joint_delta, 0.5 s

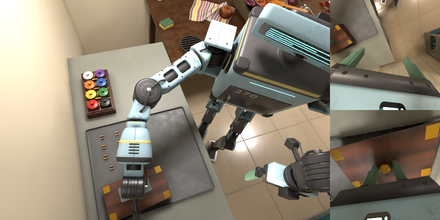R joints 107 37 -105 57 -81 78 -22, 615 -358 75, -1 0 -100, 65 -76 0, 42. L joints 124 10 -76 76 -78 109 -110, 480 20 356, 0 -1 -100, 0 100 -1, 110. Torso joints 474. Base. Camera 657 -293 946, -45 -8 -89, -32 94 8

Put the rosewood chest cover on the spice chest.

R496499501497501496497458 L500499500499500500499500
